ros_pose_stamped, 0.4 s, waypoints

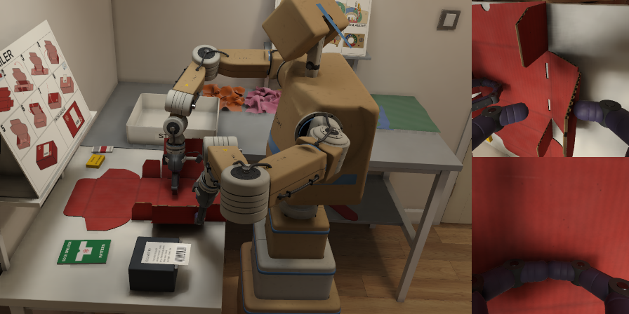R 404 -31 798, 0 15 -99, -1 99 15, 0, tips 0 -9 125, 0 4 128. L 327 162 890, 22 -45 -87, 0 89 -46, 40, tips 0 29 130, 0 -28 130. Base. Camera 297 1190 1680, -6 -85 -52, -100 3 6
right_pose: {position: {x: 0.4041, y: -0.0311, z: 0.7983}, orientation: {x: -0.003, y: 0.997, z: 0.075, w: 0.002}}
right_gripper: {position: 0.0000}
right_thumb: {thumb_x: 0.0000, thumb_y: -0.0086, thumb_z: 0.1254}
right_index: {index_x: 0.0000, index_y: 0.0035, index_z: 0.1277}
left_pose: {position: {x: 0.3267, y: 0.1622, z: 0.8902}, orientation: {x: -0.028, y: 0.966, z: -0.235, w: 0.105}}
left_gripper: {position: 0.0403}
left_thumb: {thumb_x: 0.0000, thumb_y: 0.0292, thumb_z: 0.1300}
left_index: {index_x: 0.0000, index_y: -0.0277, index_z: 0.1305}
base: {forward: 0.0000, left: 0.0000, turn_left: 0.000}

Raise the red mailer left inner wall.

right_pose: {position: {x: 0.4033, y: -0.0296, z: 0.7888}, orientation: {x: -0.004, y: 0.996, z: 0.090, w: 0.001}}
right_thumb: {thumb_x: 0.0000, thumb_y: 0.0019, thumb_z: 0.1207}
right_index: {index_x: 0.0000, index_y: -0.0136, index_z: 0.1152}
left_pose: {position: {x: 0.3282, y: 0.0919, z: 0.9000}, orientation: {x: -0.024, y: 0.978, z: -0.180, w: 0.102}}
left_gripper: {position: 0.0390}
left_thumb: {thumb_x: 0.0000, thumb_y: 0.0281, thumb_z: 0.1298}
left_index: {index_x: 0.0000, index_y: -0.0284, index_z: 0.1311}
base: {forward: 0.0004, left: -0.0004, turn_left: 0.000}
